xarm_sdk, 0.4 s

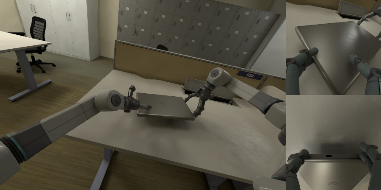R 476 -702 64, 16 28 -95, -88 48 0, 112, tips 0 -64 146, 12 64 147, -12 66 146. L 602 -419 79, 14 -88 -45, -93 -28 25, 71, tips 0 42 146, 12 -40 147, -12 -51 145. Camera 243 -64 453, 62 -59 -53, -59 -79 18
right.set_servo_cartesian([475.9, -702.3, 63.6, -179.7, 18.8, -118.3])
right.set_gripper_position(755)
right.move_thumb(0.0, -64.2, 145.8)
right.move_index(11.5, 64.2, 146.7)
right.move_middle(-11.5, 65.6, 146.4)
left.set_servo_cartesian([601.7, -419.5, 79.4, 150.8, -58.8, -47.9])
left.set_gripper_position(478)
left.move_thumb(0.0, 42.4, 145.6)
left.move_index(11.5, -40.5, 146.9)
left.move_middle(-11.5, -50.8, 145.2)

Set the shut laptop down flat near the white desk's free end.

right.set_servo_cartesian([565.0, -644.5, 67.4, -179.0, 20.7, -114.8])
right.set_gripper_position(743)
right.move_thumb(0.0, -64.4, 144.6)
right.move_index(11.5, 63.8, 146.5)
right.move_middle(-11.5, 63.3, 147.6)
left.set_servo_cartesian([658.3, -396.3, 87.1, 150.4, -58.0, -39.8])
left.set_gripper_position(376)
left.move_thumb(0.0, 42.4, 145.9)
left.move_index(11.5, -40.8, 146.9)
left.move_middle(-11.5, -1.4, 135.7)
